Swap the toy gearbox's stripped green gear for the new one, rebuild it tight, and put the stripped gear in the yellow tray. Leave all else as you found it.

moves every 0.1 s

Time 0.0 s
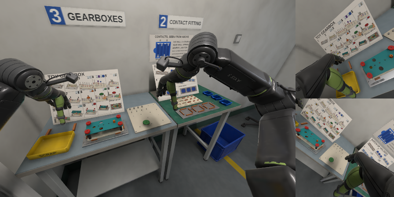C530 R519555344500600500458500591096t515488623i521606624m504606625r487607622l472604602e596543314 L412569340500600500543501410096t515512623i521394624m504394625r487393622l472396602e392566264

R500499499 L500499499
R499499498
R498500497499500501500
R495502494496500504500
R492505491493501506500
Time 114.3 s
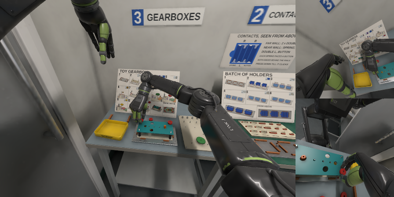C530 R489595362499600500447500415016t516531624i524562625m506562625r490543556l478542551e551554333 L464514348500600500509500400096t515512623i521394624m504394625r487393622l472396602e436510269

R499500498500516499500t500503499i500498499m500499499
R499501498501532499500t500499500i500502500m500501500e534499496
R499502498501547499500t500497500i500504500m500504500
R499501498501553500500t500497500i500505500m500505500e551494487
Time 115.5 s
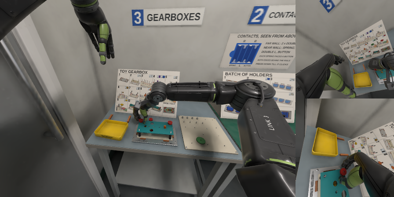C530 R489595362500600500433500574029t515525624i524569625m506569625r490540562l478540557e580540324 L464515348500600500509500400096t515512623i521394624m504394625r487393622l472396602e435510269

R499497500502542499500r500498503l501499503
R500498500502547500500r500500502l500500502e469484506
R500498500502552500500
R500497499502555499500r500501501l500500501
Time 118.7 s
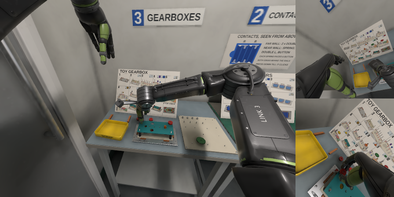C530 R489595362501600500472500596017t517530624i524561625m505562625r491540558l479540552e567528325 L464515348500600500509500400096t515512623i521394624m504394625r487393622l472396602e436510269

R501503498498453501500
R501503498498457501500t498516495r499501499l500501499
R501503499498461501500
R501503499498463500500
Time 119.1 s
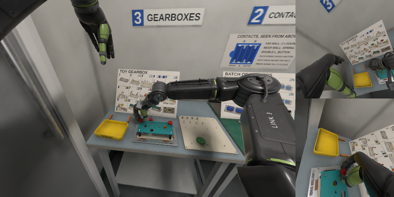C530 R489595362500600501420500560016t516531624i524561625m505563625r490541557l478541551e579535323 L464515348500600500509500400096t515512623i521394624m504394625r487393622l472396602e435510269

R500503499498463500500t498516495r500501499e506526505
R500503499498462500500e500536509
R500502499498460500500e493539511
R500502499498456500500e481535514
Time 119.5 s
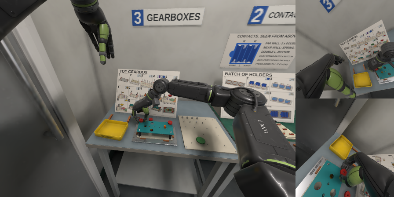C530 R489595362501600501401500515017t515530624i524560625m505562625r490542556l478541551e579548326 L464514348500600500509500400096t515512623i521394624m504394625r487393622l472396602e435510269

R500502500497452500500
R500501500497449501500
R499501500498448501500
R499500500498448500500e444499512
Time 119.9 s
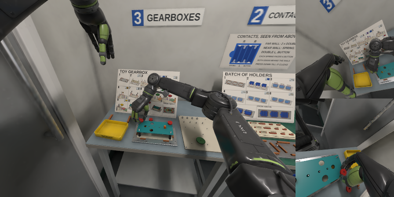C530 R489596362499600501423500436017t515530624i524560625m505562625r490542556l478541551e564556332 L464515348500600500510500400096t515512623i521394624m504394625r487393622l472396602e435510269

R499499500498455499500
R498499499498475499500
R498500499499492500500
hold
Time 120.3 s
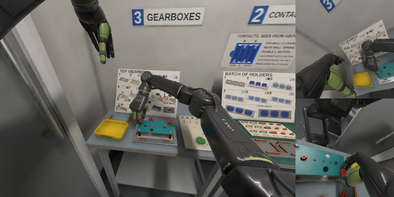C530 R489595362499600501448500415017t515530624i524561625m505562625r490542556l478541551e551554333 L464514348500600500509500400096t515512623i521394624m504394625r487393622l472396602e436510269

hold
R499499499500500500500
hold
R499499499
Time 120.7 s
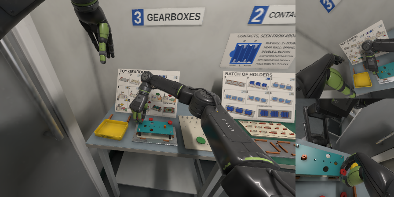C530 R489595362499600501448500414017t515530624i524561625m505562625r490542556l478541551e551554333 L464514348500600500509500400096t515512623i521394624m504394625r487393622l472396602e436510269

hold
R498499499500502499500t498513496i499495498m501494498r500501500
R498500499499508499500t499504499i500498499m500498499
R497500499499516499500t500499500i500501500m500501500r500499500
R498501498500532499500t500497500i500503500m499503500r500499500
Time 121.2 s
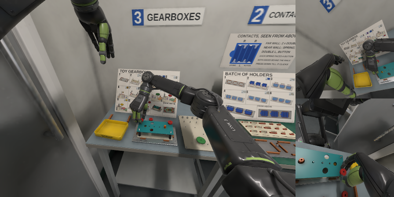C530 R489595362500600501439501421019t515528624i524562625m506563625r490542556l478541551e554554333 L464514348500600500509500400096t515512623i521394624m504394625r487393622l472396602e436510269

R498501498500548499500t500496500i499505500m499505500e547499492
R499500498500555500500t500496500i499508500m500505500r500500503l500500503
R500499498501555500500r500499504l500499503
R500499497501551500500t500499500i500506500r500499507l501498506e534485486
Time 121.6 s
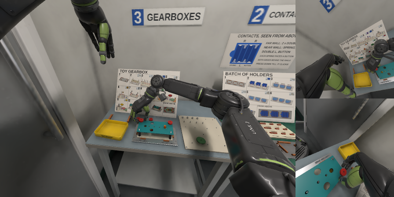C530 R489595362501600501403501474029t515524624i523568625m505568625r490541558l478541553e574553328 L464514347500600500509500400096t515512623i521394624m504394625r487393622l472396602e436510268

R499498498501546501500i501501500m501501500
R499498499501543501500i501499500r500500504l500500503
R499499499501541500500l500500502e506483494
R500499500501540500500i500499500r500500502
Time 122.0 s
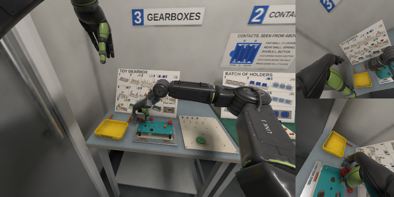C530 R489595362500600500412500547031t515524624i524570625m506569625r490541565l478540558e581545324 L464514348500600500509500400096t515512623i521394624m504394625r487393622l472396602e436509269

R500498500501541500500e492482500
R500498500501542500500l500500501
R499497499502543500500e477483505
R499498499502548499500
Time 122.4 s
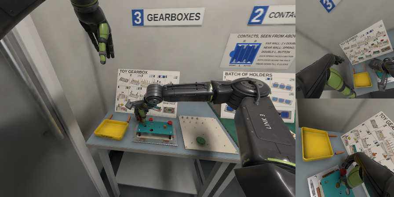C530 R489595362500600500455500589031t515524624i524570625m506569625r490540566l478539559e575538325 L464514348500600500510500400096t515512623i521394624m504394625r487393622l472396602e436510269

R500497500501553499500
R500497500501555499500e450488509
R500498499502555499500
R499498499502555499500e448497505
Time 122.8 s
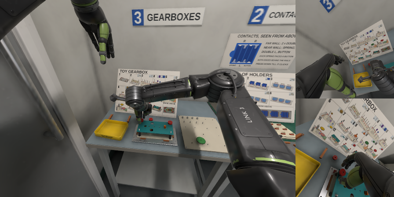C530 R489595362499600501533500594031t515524624i524570625m506569625r490541566l478539560e556533329 L464514348500600500509500400096t515512623i521394624m504394625r487393622l472396602e436510269

R499499498501555499500e448495500
R500499498500555499500e449491495
R499498498500555499500e452495493
R499499498501555499500e457502494
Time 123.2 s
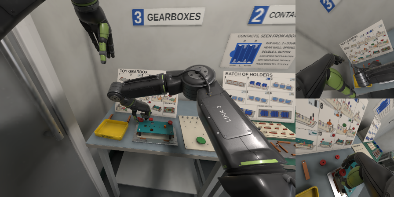C530 R489595362500600500587500549031t515524624i524570625m506569625r490541566l478539560e535530327 L464514348500600500509500400096t515512623i521394624m504394625r487393622l472396602e436509269

R499500498501551499500
R499499498501532500500
hold
R500498498500501500500
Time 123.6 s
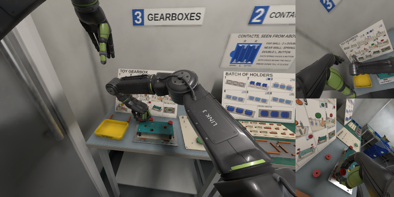C530 R489596362500600500600500491031t515524624i524570625m506569625r490541566l478539560e527534327 L465514348500600500509500400096t515512623i521394624m504394625r487393622l472396602e436510268

hold
hold
Rt500505500i500496500m500496500
R500500500500499500500
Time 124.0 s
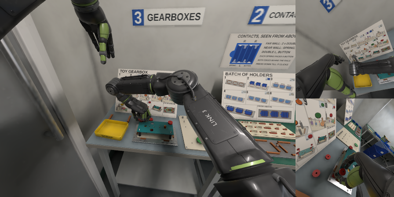C530 R489595362500600500600500491031t515524624i524569625m506569625r490541566l478539560e527534327 L465514347500600500509500400096t515512623i521394624m504394625r487393622l472396602e436510269

R500499500500498500500i500496500m500496500
R500499499500497500500t500504500i500496500m500496500
R500499498500494500500t500504500i500496500m500496500
R500499499500490500500t500503499i499499500m500499500e503494498
